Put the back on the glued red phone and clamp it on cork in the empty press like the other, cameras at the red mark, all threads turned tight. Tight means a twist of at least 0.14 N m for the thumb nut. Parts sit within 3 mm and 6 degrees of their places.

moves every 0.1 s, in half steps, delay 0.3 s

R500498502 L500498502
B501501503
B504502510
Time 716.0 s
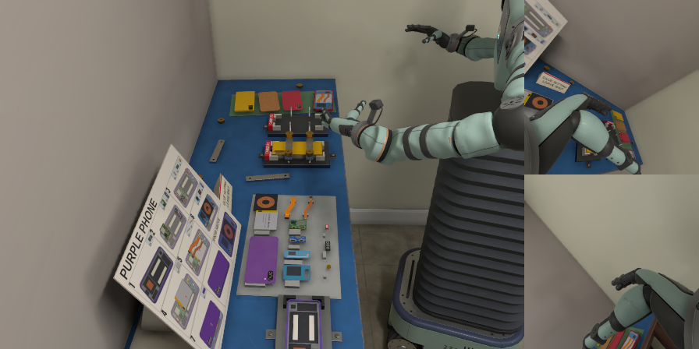C536 R623649647406490466468484593081t513490603i518589604m503590605e738652616 L541644512519494598594471481081t513510603i518411604m503411605e602607422

R500498500 L500498500 B508504520
B511506530
B515508539
B518510547
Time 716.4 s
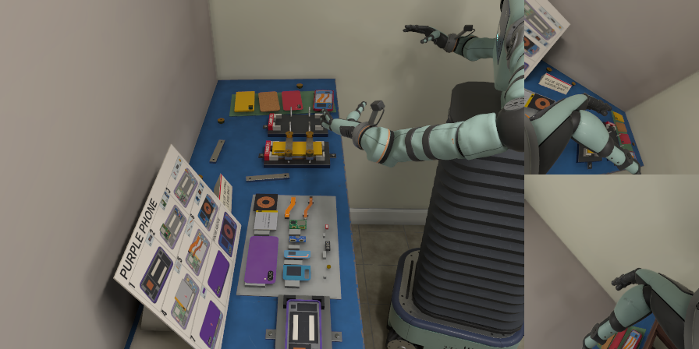C536 R620649646407489464466484593081t513490603i518589604m503590605e736652617 L541644509517494598594471483081t513510603i518411604m503411605e603607421

B521512554
B524514562
B526515568
B527516572
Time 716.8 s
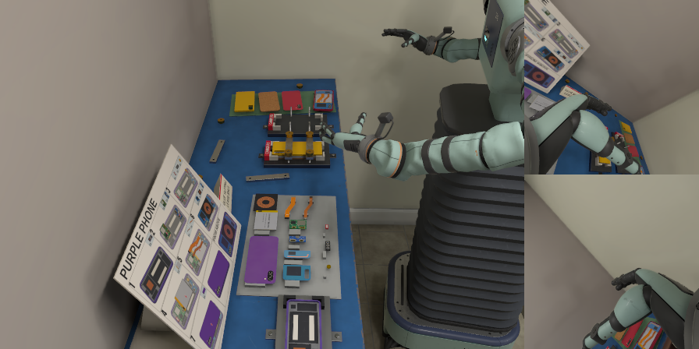C536 R599649638413489453454484588081t513490603i518589604m503590605e720652623 L538644492504494600596471495081t513510603i518411604m503411605e611607414

B528517575
B529517577
B529517579
B529517578
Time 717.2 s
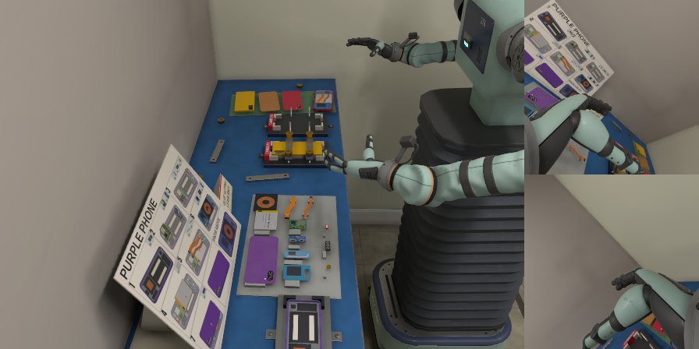C536 R567649619425490435437484576081t513490603i518589604m503590605e690652630 L538644464482495598594471515081t513510603i518411604m503411605e625607403

B529517576
B528517573
B526516569
B524514563
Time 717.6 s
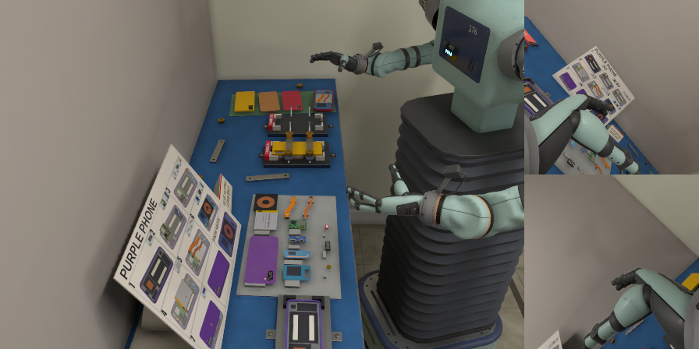C536 R536649590443490419420484558081t513490603i518589604m503590605e653652631 L546645432459494591588471538081t513510603i518411604m503411605e646607394

B521512557
B518510549
B516509541
B513507532
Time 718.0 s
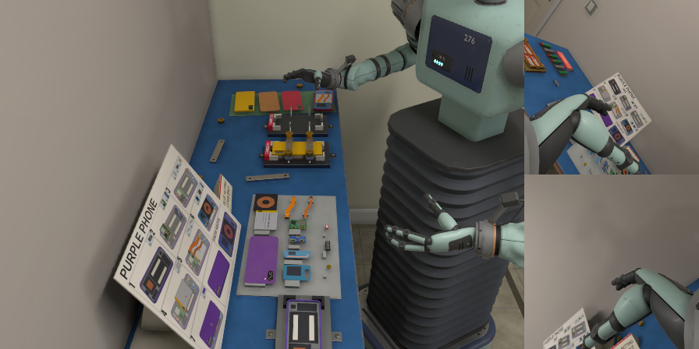C536 R517649559461490409410484541081t513490603i518589604m503590605e622652623 L559645407441494581578471555081t513510603i518411604m503411605e664607391

B509505523
B504503513
hold
hold
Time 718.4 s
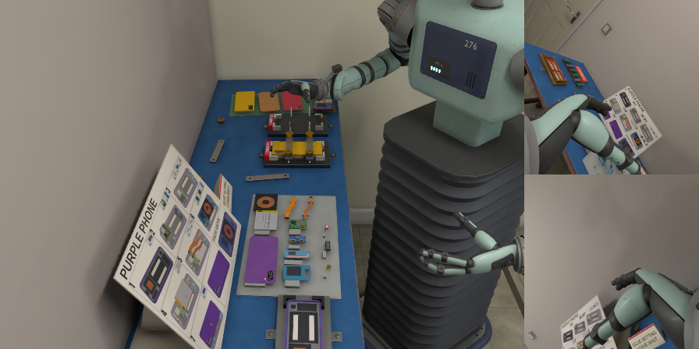C536 R509649540472490405406484530081t513490603i518589604m503590605e604652616 L568645394432494573571471564081t513510603i518411604m503411605e676607391

hold
hold
hold
hold
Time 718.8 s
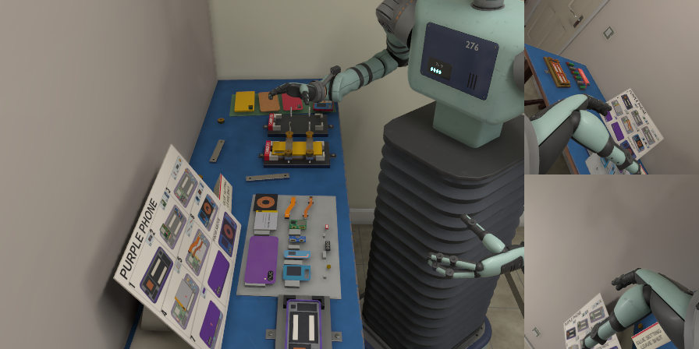C536 R508649538473490404405484528081t513490603i518589604m503590605e601652614 L570644393431494572570471565081t513510603i518411604m503411605e679607391

hold
hold
hold
hold
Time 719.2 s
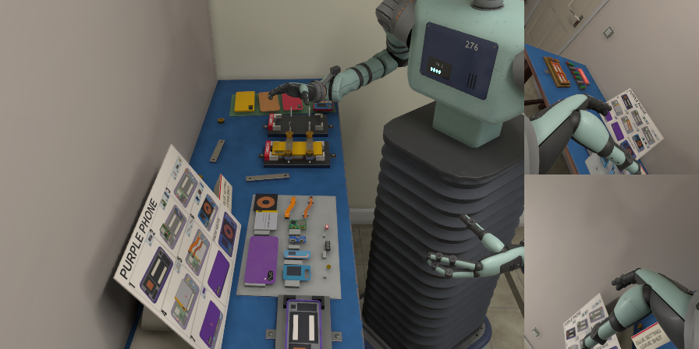C536 R508649538473490404405484528081t513490603i518589604m503590605e601652614 L570645393431494572570471565081t513510603i518411604m503411605e679607391

Ri499500500m500489500
Ri497500500m500467492
Ri496500500m501452473
Ri496500500m502460461
Rm502480466
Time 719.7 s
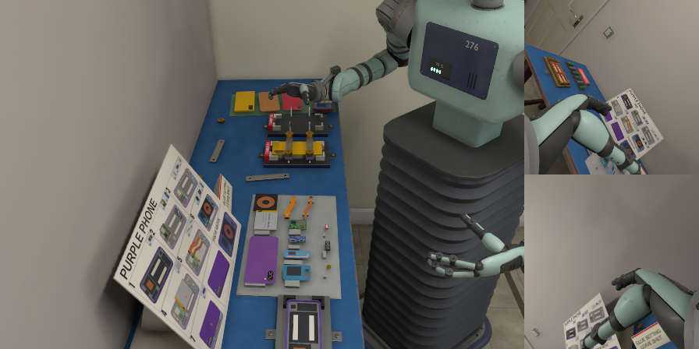C536 R508649538473490404405484528081t513490603i518589604m503587605e601652614 L570645394431494572570471565081t513510603i518411604m503411605e679607391

hold
hold
hold
R495500505502502500500
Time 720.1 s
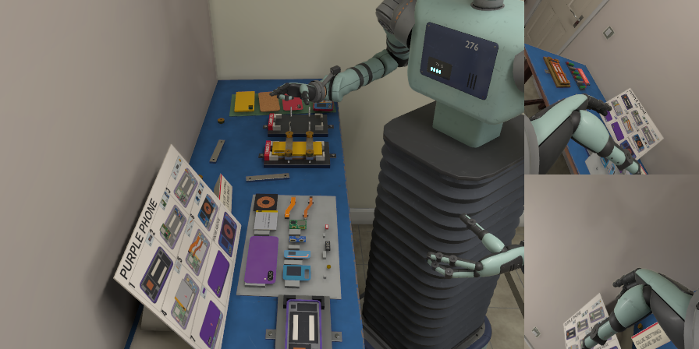C536 R508649538473490404405484528061t513490603i513588604m505537569e601652614 L570645393431494572570471565081t513510603i518411604m503411605e679607391

R477512526510510500500
R445534571529526497500e507504495
R416556631548544492500e512506490
R412568689559554486500e519508485
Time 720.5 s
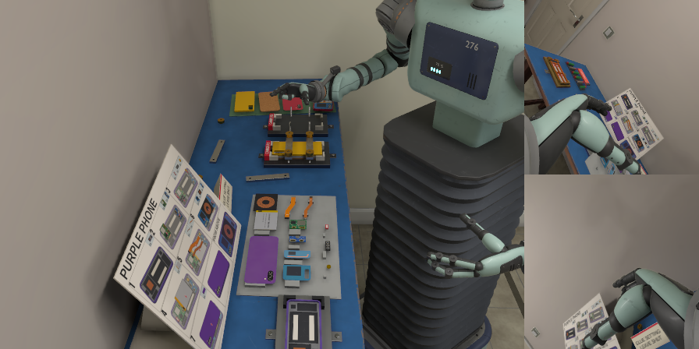C536 R508650539472490404406484529060t513490603i513588604m505537563e601652614 L570645393431494572570471565081t513510603i518411604m503411605e679607391

R434566726562556481500e524512478
R469556730555548477500e527516472
R503540702543538477500e524518470
R520524648529526483500e519518471
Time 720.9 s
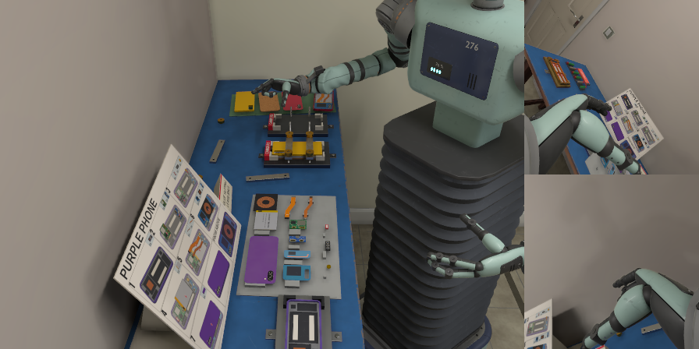C536 R491662566447522418416476548060t513490603i513588604m505537563e602652614 L570645393431494572570471565081t513510603i518411604m503411605e679607391

R518512582516514489500e512516478
R507504530
hold
R498500502500502500500
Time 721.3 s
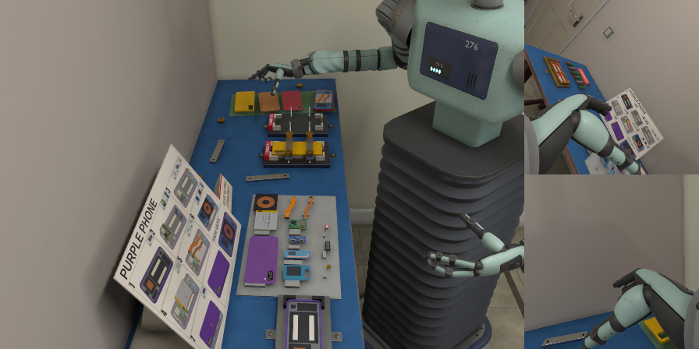C536 R489672609434553447427470561060t513490603i513588604m505537563e607653611 L570644394431494572570471565081t513510603i518411604m503411605e679607391

hold
R499500504
R495508515511500496500e492504501
R486530544529496485500e473508503
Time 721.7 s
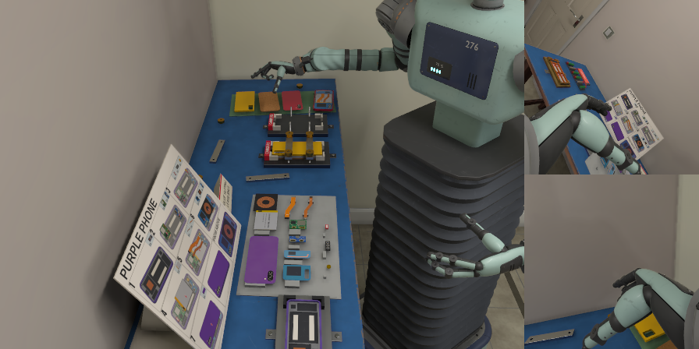C536 R490673613434556450428470562060t513490603i513588604m505537563e607654609 L570645393431494572570471565081t513510603i518411604m503411605e679607391

R478552579548492472500e448512509
R478566610562486460500e429512514
R485572629568480451500e412512513
R498568628562472448500e403506509
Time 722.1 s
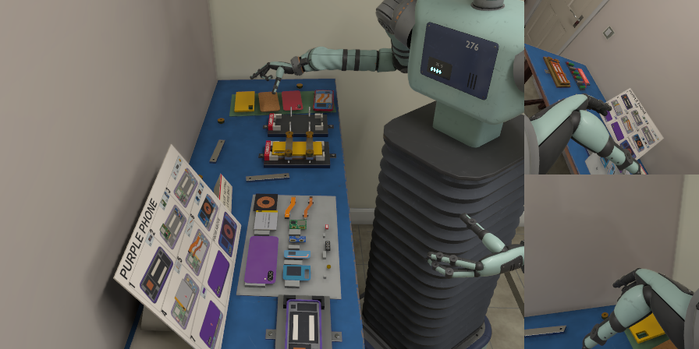C536 R489676618437564456425468558060t513490603i513588604m505537563e605655610 L570645393431494572570471565081t513510603i518411604m503411605e679607391

R511556608550462448500e403498507
R521544579537458454500e410494504
R522534549522460465500e426492503
R518522524512466476500e447490503
